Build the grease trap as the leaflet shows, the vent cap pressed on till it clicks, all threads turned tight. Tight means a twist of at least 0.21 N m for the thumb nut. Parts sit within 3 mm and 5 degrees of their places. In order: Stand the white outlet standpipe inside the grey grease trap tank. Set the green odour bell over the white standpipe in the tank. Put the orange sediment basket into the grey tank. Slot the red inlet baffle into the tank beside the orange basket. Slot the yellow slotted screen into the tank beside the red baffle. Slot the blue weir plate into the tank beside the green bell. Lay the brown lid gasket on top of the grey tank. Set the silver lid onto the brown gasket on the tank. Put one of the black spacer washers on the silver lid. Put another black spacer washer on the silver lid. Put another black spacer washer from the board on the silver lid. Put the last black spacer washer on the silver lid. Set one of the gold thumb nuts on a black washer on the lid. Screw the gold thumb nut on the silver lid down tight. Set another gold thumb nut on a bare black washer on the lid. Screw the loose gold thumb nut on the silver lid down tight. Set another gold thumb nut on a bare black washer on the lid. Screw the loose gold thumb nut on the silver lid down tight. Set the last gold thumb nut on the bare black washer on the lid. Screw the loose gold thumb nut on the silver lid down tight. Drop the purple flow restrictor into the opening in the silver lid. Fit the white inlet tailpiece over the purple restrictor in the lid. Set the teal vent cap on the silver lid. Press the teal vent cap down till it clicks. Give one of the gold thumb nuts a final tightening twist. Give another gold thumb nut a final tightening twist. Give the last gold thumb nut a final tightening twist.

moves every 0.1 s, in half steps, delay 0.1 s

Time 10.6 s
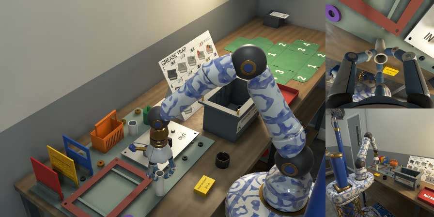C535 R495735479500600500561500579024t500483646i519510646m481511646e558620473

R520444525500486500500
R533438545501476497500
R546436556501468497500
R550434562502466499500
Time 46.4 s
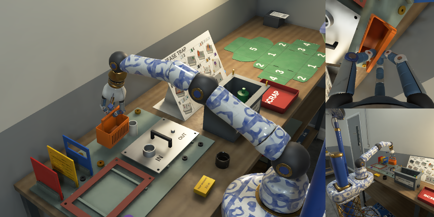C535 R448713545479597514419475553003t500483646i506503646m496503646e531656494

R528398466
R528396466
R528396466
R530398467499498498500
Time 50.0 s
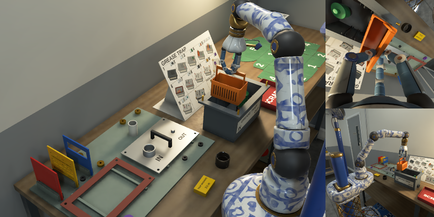C535 R566685571492599491440488421003t500482646i506503646m496503646e591622498

R500502500
R499506498498502501500
R496508498
R496508498498502501500
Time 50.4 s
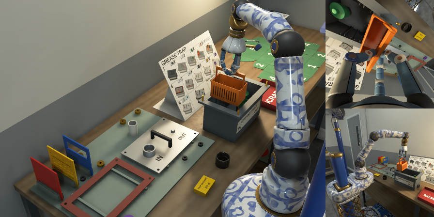C535 R566686571491599490439487422003t500482646i506503646m496503646e591622498

R496508498497504502500
R498510497
R499510498498502501500
R499510498
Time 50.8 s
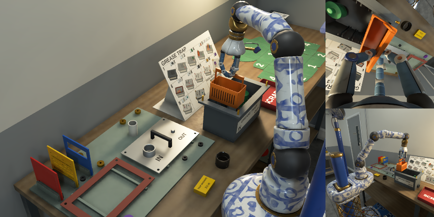C535 R565688570490599489438485423003t500482646i506503646m496503646e591622498

R500510500
R500510500
R500510500
R500510500
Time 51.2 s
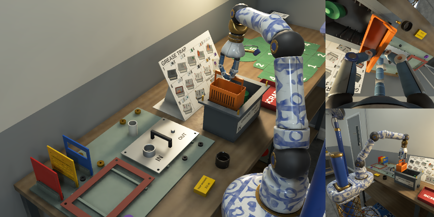C535 R565691570490599489438484423003t500482646i506503646m496503646e591622499

R500510500
R502508499
R502506499
hold
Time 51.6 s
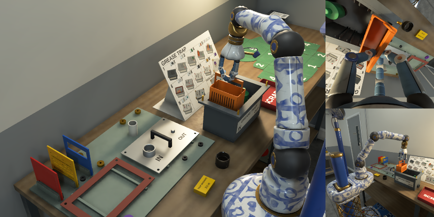C535 R565693570490599489438484423003t500482646i506503646m496503646e591622499

hold
hold
R499520498
R499540498
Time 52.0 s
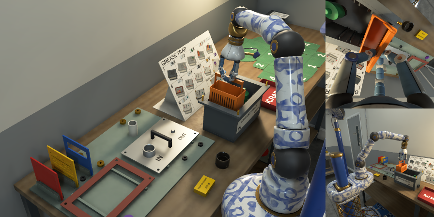C535 R565694570490599489438485423003t500482646i506503646m496503646e591622499

R498550501
R500554500
R499554498501500502500
R499554498
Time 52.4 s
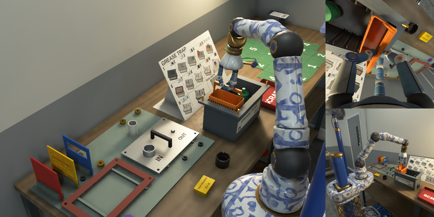C535 R565705570489599488438484423003t500482646i506503646m496503646e591623500

R499554498
R500554500
R500552500500502500500
R499550498
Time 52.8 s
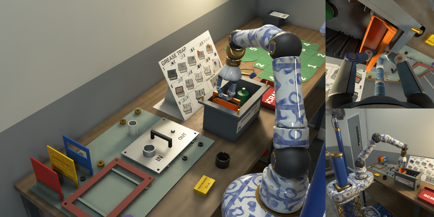C535 R564717570489599488438484423003t500482646i506503646m496503646e591625503

R499538498
R500522500
R502510499
hold
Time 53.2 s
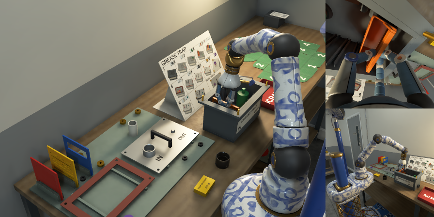C535 R564725570489599488437484424003t500482646i506503646m496503646e591628506

R500498500
hold
hold
R500502500
R500506500
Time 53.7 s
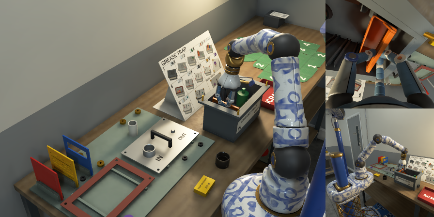C535 R564725570489599489437484424003t500482646i506503646m496503646e591628506

R500510500
R500510500
R500508500
R500508500
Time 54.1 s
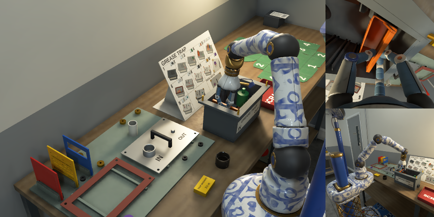C535 R564727570489599489437484424003t500482646i506503646m496503646e591628507

R500498500
hold
hold
hold
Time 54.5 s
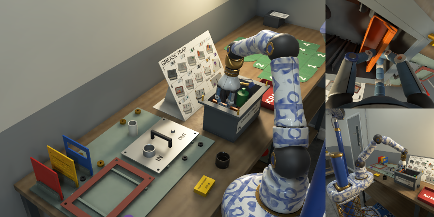C535 R564727570489599489437484424003t500482646i506503646m496503646e591628507

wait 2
R500500500t500518491i479488484m522487483
Rt500507497i491495495m509495495
R500500500499500498500t500499500i501500500m499500500
Ri501500500m499500500
Rt500499499i501501499m499501499
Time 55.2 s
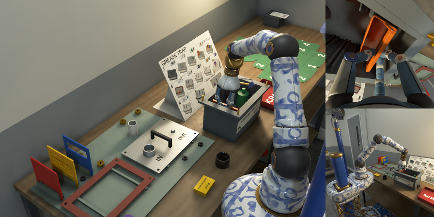C535 R564727570489599488437484424007t500480647i507503646m494504647e591629507

Rt500499499i501501499m499501499
Rt500496500i505503500m495503500
Rt500494500i509505500m489506500
Rt500496500m489505500
Rt500499500i506504500
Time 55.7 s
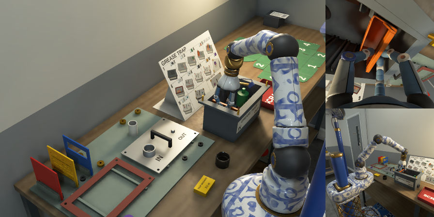C535 R564727570489599488437484424017t500476646i512507646m490507646e591629507

Rt500503500i503502501
Rt500504501
Rt500504500
hold
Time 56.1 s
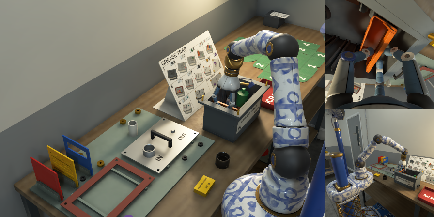C535 R564727570489599488437484424027t500477647i518510647m482510646e591629507

hold
R503474500
R503448500
R499432498
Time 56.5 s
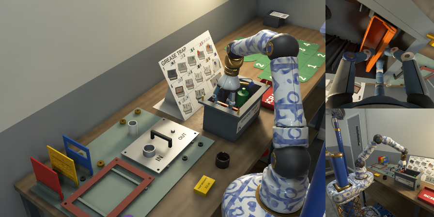C535 R564725570489599488437484424026t500479647i518510647m482510646e591628506

R489432495498506501500
R459448483498526501500
R425472469498546501500
R404488460497558502500
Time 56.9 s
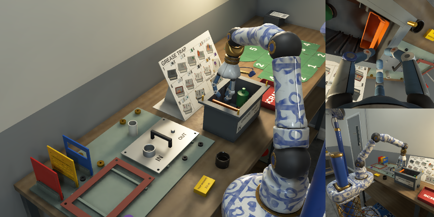C535 R561712568488599489431484430026t500479647i518510647m482510646e590624501

R399496456496562501500
R397498457496564501500
R397498457497564502500
R397498457497564502500
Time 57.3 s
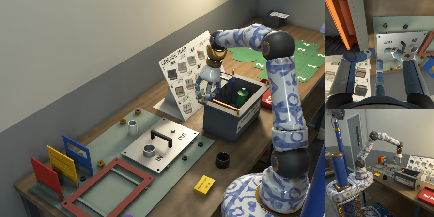C535 R539711560484598493407483467026t500479646i518510647m482510646e582621494

R397498457497564502500
R397498457495564503500
R399500456495564506500
R403500458495562506500
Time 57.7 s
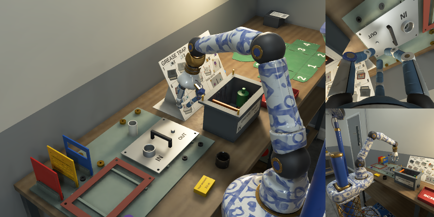C535 R517710550481598500403481514026t500479646i518510647m482510646e573619489

R404498460495560506500
R421498467495550506500
R447500476496534505500
R472498488498518504500
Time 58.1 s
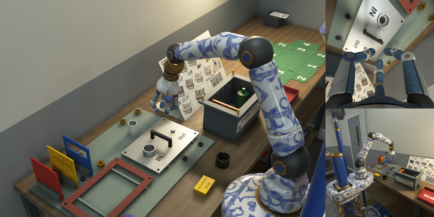C535 R497710542479598505418480554026t500479646i518510647m482510646e564621485

hold
R500500500
hold
hold
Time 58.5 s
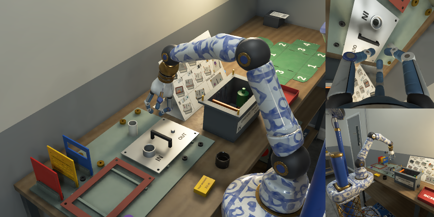C535 R493710541478597506423479560026t500479646i518510647m482510646e563621484

B500506500
B500516500
B500527500
B500536500
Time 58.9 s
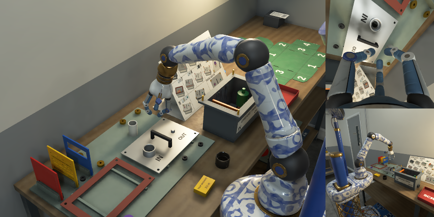C535 R491710537477597506423479560026t500479646i518510647m482510646e561621482

B500542500
R500500500 B500545499
B500546499
B500544500
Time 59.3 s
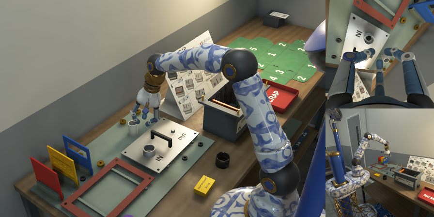C535 R479710523477597506423479560026t500479646i518510647m482510646e550621468

B500537500
B500529500
R502500503500502500500 B500519500
hold
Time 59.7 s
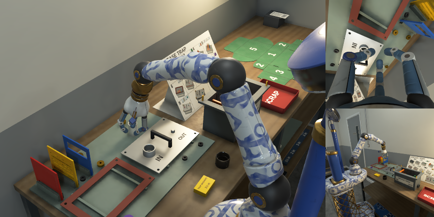C535 R470710511478597506423479561026t500479646i518510647m482510646e540621455

hold
hold
hold
hold
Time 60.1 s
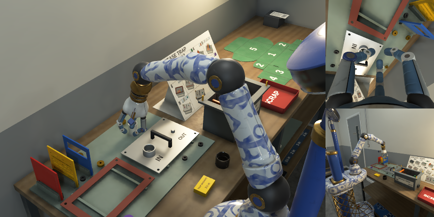C535 R470710511478597506424479561026t500479646i518510647m482510646e539621454

hold
hold
R476500490498514501500
R448500478496530505500
